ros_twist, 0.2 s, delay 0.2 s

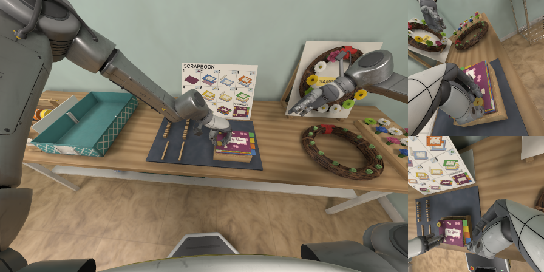R 544 -375 236, -38 86 -35, 57 -8 -82, 5, tips 16 35 135, 17 66 135, 7 47 80, -11 44 71. L 508 -93 100, 0 0 -100, -15 99 0, 16, tips 16 -34 134, 25 -66 135, 6 -65 135, -11 -46 60. Base. Head -3 48. Camera 134 -7 566, 67 -3 -75, -5 -100 0

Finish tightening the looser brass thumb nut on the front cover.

right_twist: {linear: {x: 0.000, y: 0.000, z: 0.000}, angular: {x: 0.00, y: 0.00, z: 0.00}}
right_gripper: {position: 0.005}
right_thumb: {thumb_x: 0.000, thumb_y: 0.000, thumb_z: 0.000}
right_index: {index_x: 0.000, index_y: 0.000, index_z: 0.000}
right_middle: {middle_x: 0.000, middle_y: 0.000, middle_z: 0.000}
right_ring: {ring_x: 0.000, ring_y: 0.000, ring_z: 0.000}
left_twist: {linear: {x: 0.000, y: 0.000, z: 0.000}, angular: {x: 0.00, y: 0.00, z: -0.36}}
left_gripper: {position: 0.001}
left_thumb: {thumb_x: -0.005, thumb_y: 0.000, thumb_z: 0.000}
left_index: {index_x: 0.000, index_y: 0.000, index_z: 0.000}
left_middle: {middle_x: 0.000, middle_y: 0.000, middle_z: 0.000}
left_ring: {ring_x: 0.000, ring_y: 0.000, ring_z: 0.000}
cmd_vel: {linear: {x: 0.000, y: 0.000}, angular: {z: 0.00}}
head: {pan: 0.00, tilt: 0.00}
